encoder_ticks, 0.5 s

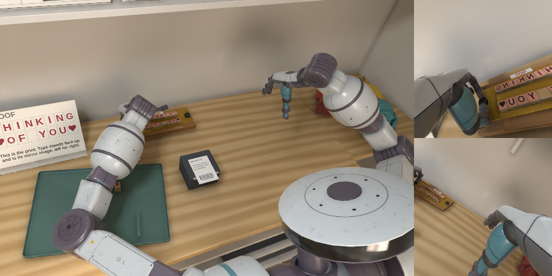R joints 107 55 -40 117 -116 101 -135, 720 -282 245, 0 0 -100, 100 0 0, 119, tips 21 -14 152, 30 130 154, 6 130 155. L joints 103 36 -59 86 36 -81 55, 952 220 28, 7 1 -100, -97 -25 -7, 8, tips 27 -38 133, 28 -77 135, 8 -56 78. Torso joints 278. Base. Camera -13 418 1018, 60 -35 -72, -39 -91 12
3263,2677,1589,3376,725,3199,516,119,21,-14,152,30,130,154,6,130,155,3217,2462,1381,3029,2455,1132,2673,8,27,-38,133,28,-77,135,8,-56,78,278,0,0,2048

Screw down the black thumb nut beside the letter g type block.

3263,2677,1589,3376,725,3199,516,119,21,-14,152,30,130,154,6,130,155,3216,2496,1386,3016,2586,1259,2447,0,27,-55,124,30,-59,125,9,-55,79,278,0,0,2048
